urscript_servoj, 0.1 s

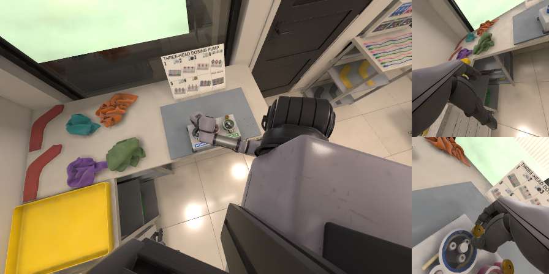R joints -20 7 105 -20 -57 46, 352 -362 913, 0 0 -100, 81 -58 0, 27, tips 15 23 124, 22 65 126, 5 65 126, -11 40 66, -27 37 60. L joints -39 2 143 13 -69 -19, 250 240 1022, 0 0 -100, -94 34 0, 96, tips 15 12 123, 26 -105 124, 5 -106 125, -16 -106 122, -40 -102 103. Torso joints 647. Base. Camera 177 -49 1732, 10 -30 -95, -94 -33 0
servoj([-0.3547, 0.1149, 1.8335, -0.3487, -0.9874, 0.8094]) # right
rq_move(183) # right
set_thumb([0.015, 0.023, 0.124]) # right
set_index([0.022, 0.065, 0.126]) # right
set_middle([0.005, 0.065, 0.126]) # right
set_ring([-0.011, 0.040, 0.066]) # right
set_little([-0.027, 0.037, 0.060]) # right
servoj([-0.6877, 0.0420, 2.5012, 0.2309, -1.2007, -0.3285]) # left
rq_move(0) # left
set_thumb([0.015, 0.012, 0.123]) # left
set_index([0.026, -0.105, 0.124]) # left
set_middle([0.005, -0.106, 0.125]) # left
set_ring([-0.016, -0.106, 0.122]) # left
set_little([-0.040, -0.102, 0.103]) # left
set_torso([0.647])
set_base([0.000, 0.000, 0.0000])

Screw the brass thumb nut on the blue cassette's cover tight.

servoj([-0.3558, 0.1138, 1.8338, -0.3495, -0.9876, 0.8099]) # right
rq_move(189) # right
set_thumb([0.015, 0.022, 0.124]) # right
set_index([0.022, 0.065, 0.125]) # right
set_middle([0.005, 0.060, 0.125]) # right
set_little([-0.027, 0.038, 0.059]) # right
servoj([-0.6892, 0.0439, 2.5016, 0.2313, -1.1996, -0.3272]) # left
set_base([0.000, 0.000, 0.0001])
